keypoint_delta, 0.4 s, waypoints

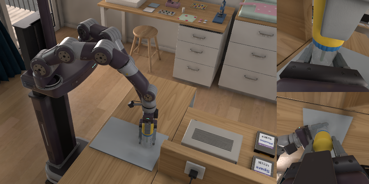R 70 1028 971, 1 100 0, -9 0 -100, 58. L 69 1120 954, -8 26 -96, -100 0 8, 60. Base. Camera 1173, 1 64 77, 100 -2 0

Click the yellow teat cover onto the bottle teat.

R501497500498500516496500486 L500502501510501498490501500 B500500500
